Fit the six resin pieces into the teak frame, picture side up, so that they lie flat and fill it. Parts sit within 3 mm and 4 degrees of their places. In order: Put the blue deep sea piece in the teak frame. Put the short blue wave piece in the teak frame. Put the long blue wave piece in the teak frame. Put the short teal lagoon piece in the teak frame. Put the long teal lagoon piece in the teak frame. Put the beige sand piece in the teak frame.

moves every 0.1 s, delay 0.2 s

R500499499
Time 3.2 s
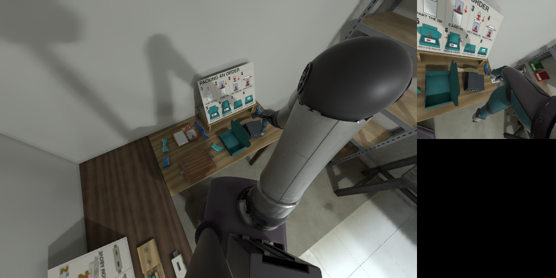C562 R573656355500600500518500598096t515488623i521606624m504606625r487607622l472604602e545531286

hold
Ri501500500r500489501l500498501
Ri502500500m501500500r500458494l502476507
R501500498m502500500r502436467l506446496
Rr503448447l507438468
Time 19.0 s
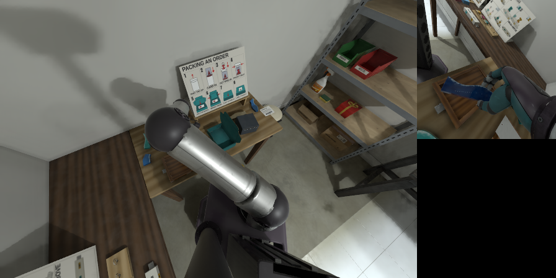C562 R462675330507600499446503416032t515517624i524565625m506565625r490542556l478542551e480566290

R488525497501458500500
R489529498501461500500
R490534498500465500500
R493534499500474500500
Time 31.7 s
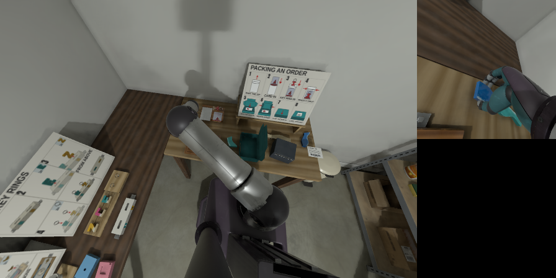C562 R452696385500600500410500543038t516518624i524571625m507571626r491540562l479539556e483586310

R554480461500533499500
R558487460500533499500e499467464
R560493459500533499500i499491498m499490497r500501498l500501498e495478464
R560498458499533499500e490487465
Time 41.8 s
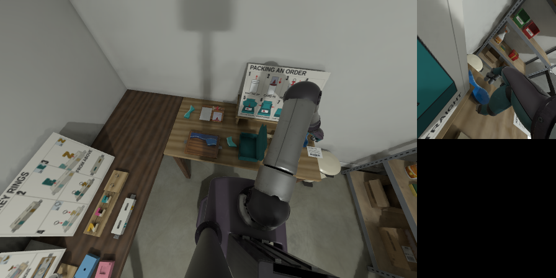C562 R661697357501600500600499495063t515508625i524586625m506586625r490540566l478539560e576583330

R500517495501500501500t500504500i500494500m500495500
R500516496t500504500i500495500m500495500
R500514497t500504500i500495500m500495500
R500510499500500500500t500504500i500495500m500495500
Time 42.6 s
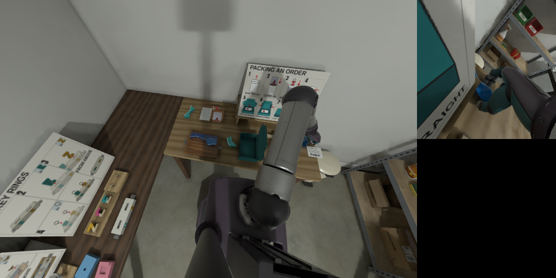C562 R661704356500600500600500495043t515516625i524574625m506574625r490540566l478539560e577588332

Rt500501500i499501500m501500500
Rt500508499i499499500m500498499l500501499
R499496499t501514497i499495499m500495498r500500497l501500497
R500490499t501518496i499492498m499492497l501501497
R500477499r500500497
R499462499i499491498m500490497r500500497l501501497
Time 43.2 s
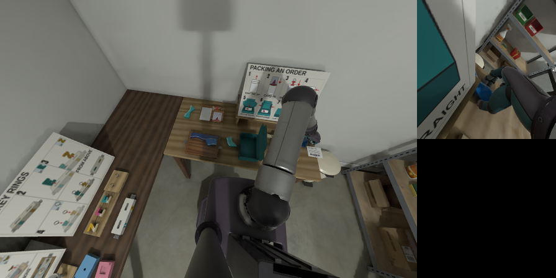C562 R661704356500600500600500495039t515519624i523573625m506573625r490540565l479539559e577588332

R498445500500498500500t501517497e496456482
R495433499500496500500r500500497e494446475
R491426499500491500500r500500497l500500498e492439467
R484426498500485500500e490437460
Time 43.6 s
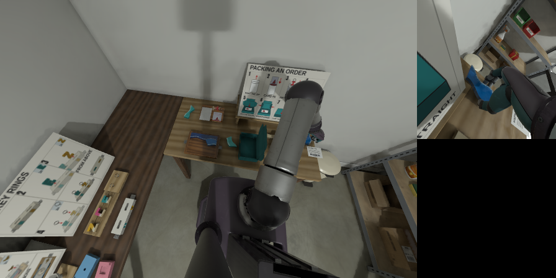C562 R661694356500600500600500496037t515519624i523572625m506572625r491540561l479540555e576579329

R474434497500477500500
R466447497500469500500m499491498r499501498l500501498
R459460497500464500500
R456471497500461501500
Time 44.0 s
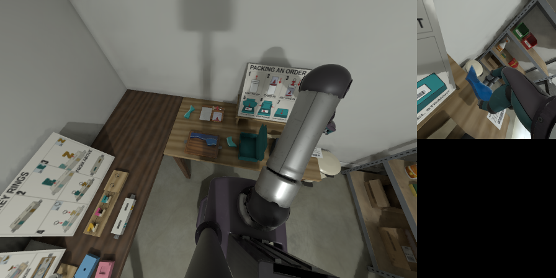C562 R658673356500600500600500507037t515519624i523572625m507572625r491540558l479540553e573559317

R453478497500460501500r500502499l500501499
R453482498500459501500
R452485498500459500500
R453486499500460500500
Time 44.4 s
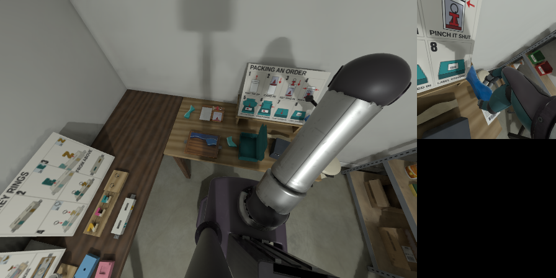C562 R645660355500600500589500546037t515519624i523572625m506572625r490541557l479541551e574544299

R452488498501460500500
R452488499501460501500
R451489498501460501500
R451489499501460501500
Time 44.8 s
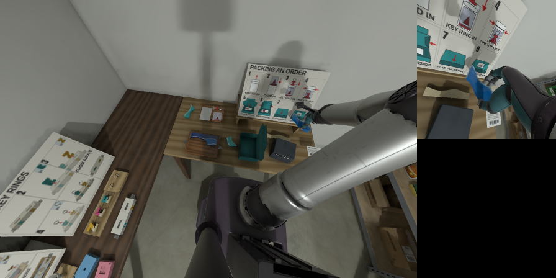C562 R627655355501600498554501584037t515519624i523572625m506572625r490542556l478542551e584539278

R450490498501459501500e553537447
R449491499501459502500e552544456
R449492498501459502500e549548467
R449494498501460502500e543548480
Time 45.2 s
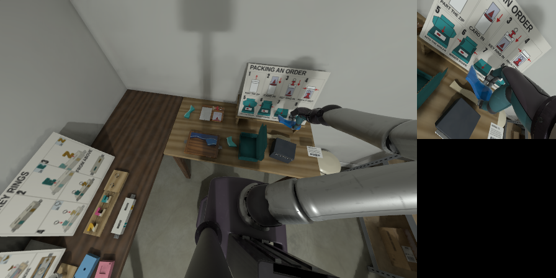C562 R610652355501600499511501599037t515519624i523572625m506572625r490542556l478542551e599545259

R448495498500460501500e538547492
R447497499500460501500e533545504
R446499499500460501500
R445500499500460502500
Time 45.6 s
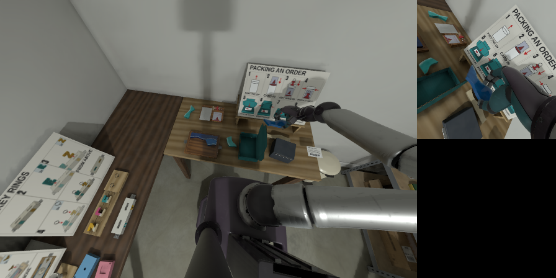C562 R593650354501600499465501594037t515519624i523572625m506572625r490542556l478542551e613560251

R445501498500460501500
R445503498500460501500
R445504498499460501500
R444506498499460501500
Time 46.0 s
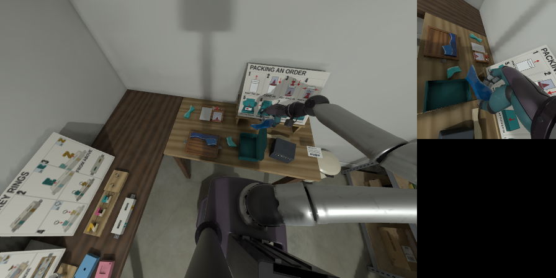C562 R576650354501600500427501568037t515519624i523572625m506572625r490542556l478542551e621572257

R444508498499461501500e501528555
R444509498500461500500e496527558
R445511498500461500500
R445513497500461500500
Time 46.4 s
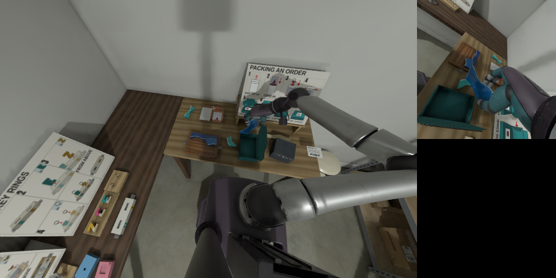C562 R558652354501600500404501529037t515519624i523572625m506572625r490542556l478542551e624582272

R446515497500461500500
R446516497500461500500
R446518498500461501500
R446520498500461501500e458524564
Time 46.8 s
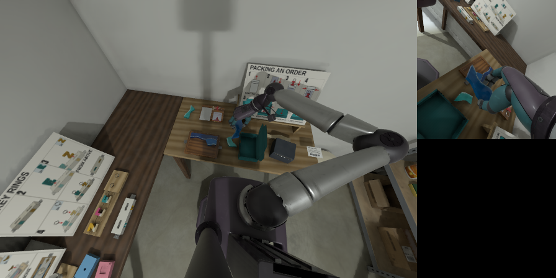C562 R539656353501600500401501484037t515519624i523572625m506572625r490542556l478542551e619590293

R447522498499461500500e452525562
R448523498500461500500e447524558
R449524498500461500500e442525554
R450526498500461500500
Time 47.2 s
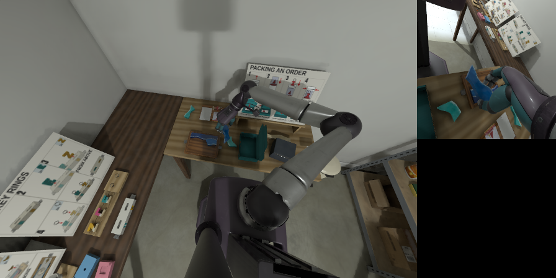C562 R522663353500600500418500442037t515519624i523572625m506572625r490542556l478542551e607597314

R450528498500461500500
R451530498500461500500
R451532498500462500500
R452535498500462500500e424523526
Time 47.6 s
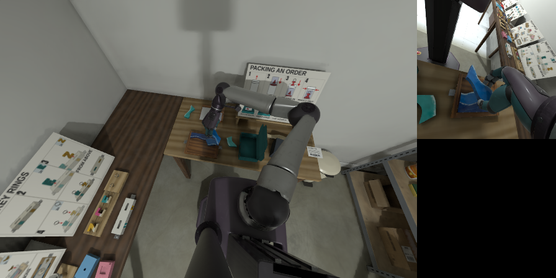C562 R505672352500600500452500412037t515519624i523572625m506572625r490542556l478542551e587605331

R456537498500464500500e428525520
R462540497501469500500
R471537498501476500500
R483530498501485500500
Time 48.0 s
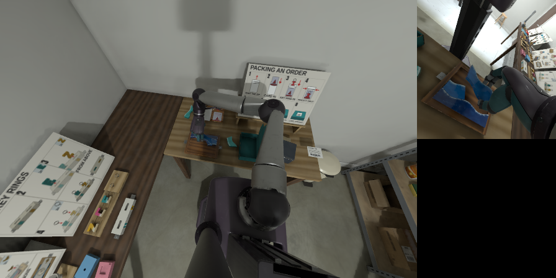C562 R489683352500600499494499400037t515519624i523572625m506572625r490542556l478542551e563612340

R492521499
hold
R500504499t500517496i500493499m500490497r500501500
hold
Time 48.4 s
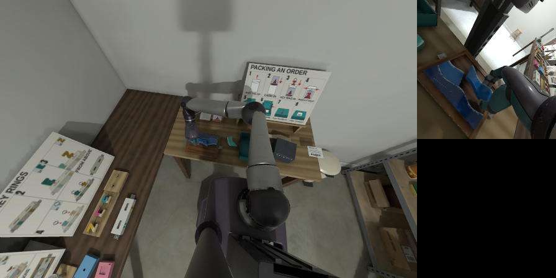C562 R482693352501600500515500401037t515519624i523572625m506572625r490542556l478542551e549617342

hold
hold
hold
hold
